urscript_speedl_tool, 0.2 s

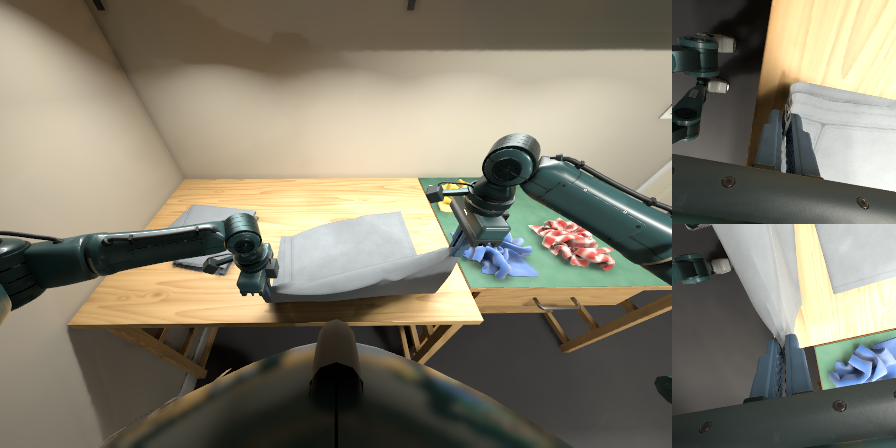R 255 378 302, 0 100 0, 0 0 100, 5. L -176 522 286, 0 100 -1, 0 1 100, 6. Base. Head 0 45. Camera 1411, 0 71 71, 100 0 0

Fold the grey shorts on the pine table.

speedl(in_tool([0.000, 0.000, 0.000, 0.00, 0.00, 0.00]), a=5) # right
rq_move(239) # right
speedl(in_tool([0.000, 0.000, 0.000, 0.00, 0.00, 0.00]), a=5) # left
rq_move(238) # left
set_base([0.006, 0.000, 0.00])
set_head([0.00, 0.00])
